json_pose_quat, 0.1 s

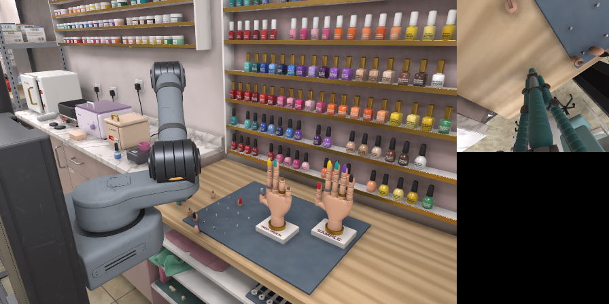R 433 252 25, 0 0 -100, 3 -100 0, 16. Base. Camera -187 -622 620, 67 65 -36, 69 -72 -2
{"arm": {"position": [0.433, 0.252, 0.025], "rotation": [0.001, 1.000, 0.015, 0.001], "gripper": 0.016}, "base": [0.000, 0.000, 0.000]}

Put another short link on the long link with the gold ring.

{"arm": {"position": [0.435, 0.249, 0.036], "rotation": [0.000, 1.000, 0.016, 0.002], "gripper": 0.010}}
